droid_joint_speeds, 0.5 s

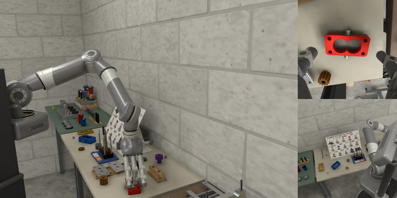R joints 31 67 -58 103 53 65 0, 213 -518 74, 0 0 -100, -76 -65 0, 125, tips 0 -75 176, 30 123 159, 0 73 178, -30 124 157. Torso joints 868. Base. Camera -707 -1123 645, 86 47 -21, 48 -88 -3

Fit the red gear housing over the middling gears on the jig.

[0.03, 0.07, 0.06, -0.02, 0.09, -0.06, -0.02, 0.18, 0.000, 0.000, 0.000, 0.000, 0.000, 0.000, 0.000, 0.000, 0.000, 0.000, 0.000, 0.000, 0.000, 0.000, 0.000, 0.000]
